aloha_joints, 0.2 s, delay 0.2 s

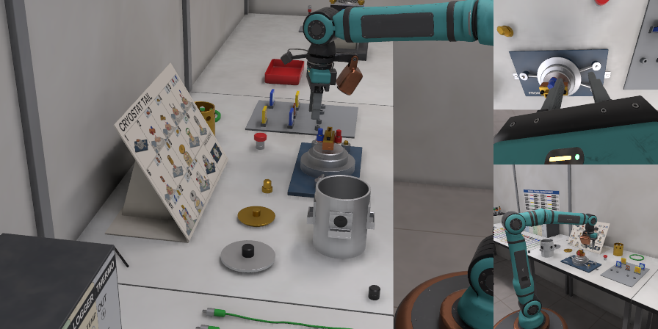R joints 38 -8 108 2 78 150, 476 -313 139, 6 0 -100, -15 -99 -1, 46. Camera 953 1374 827, -16 -89 -44, -99 17 1
[0.663, -0.144, 1.880, 0.041, 1.360, 2.619, 0.42]

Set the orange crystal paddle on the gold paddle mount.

[0.842, -0.044, 1.813, 0.086, 1.270, 2.505, 0.42]
